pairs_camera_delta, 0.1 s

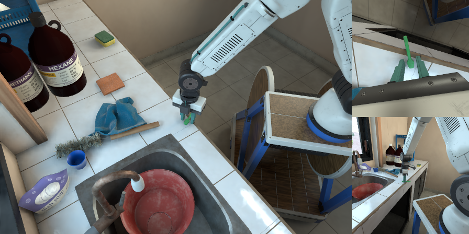R 47 6 934, 0 62 79, 90 34 -27, 30. Camera 1555, 1 -61 -79

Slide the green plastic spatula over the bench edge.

position x=+5 y=-19 z=-12 rotation rx=-3.5 ry=+2.6 rz=+1.7
